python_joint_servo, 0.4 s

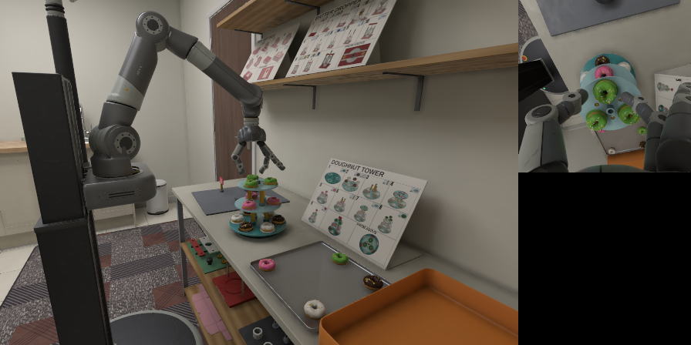R joints -27 20 -37 113 -2 61 -14, 537 -36 998, 0 0 -100, 94 -33 0, 57, tips 0 -41 176, 30 123 159, 0 39 178, -30 119 162. Torso joints 741. Base. Camera 52 -991 1246, 46 85 -24, 88 -48 0
arm.servo_j([-0.476, 0.346, -0.640, 1.965, -0.030, 1.062, -0.240])
arm.gripper.move(0.057)
arm.move_thumb(0.000, -0.041, 0.176)
arm.move_index(0.030, 0.123, 0.159)
arm.move_middle(0.000, 0.039, 0.178)
arm.move_ring(-0.030, 0.119, 0.162)
torso.move(0.741)
base.move(0.000, 0.000, 0.000)

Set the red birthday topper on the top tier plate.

arm.servo_j([-0.541, 0.343, -0.556, 1.943, -0.067, 1.076, -0.302])
arm.gripper.move(0.058)
arm.move_thumb(0.000, -0.042, 0.176)
arm.move_index(0.030, 0.126, 0.156)
arm.move_middle(0.000, 0.040, 0.178)
arm.move_ring(-0.030, 0.123, 0.158)
